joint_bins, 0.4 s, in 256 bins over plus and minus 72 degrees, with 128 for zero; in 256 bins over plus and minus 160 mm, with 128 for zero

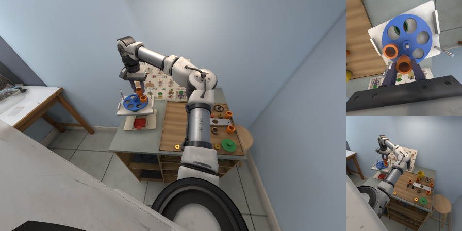R joints -9 104 -86 73 -78 98 -118, 659 434 1010, 0 -1 -100, -35 94 -1, 37. Torso joints 610. Base. Camera 242 33 1400, 61 28 -74, 41 -91 0

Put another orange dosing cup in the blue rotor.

128 127 127 129 127 127 128 63 128 128 128 128
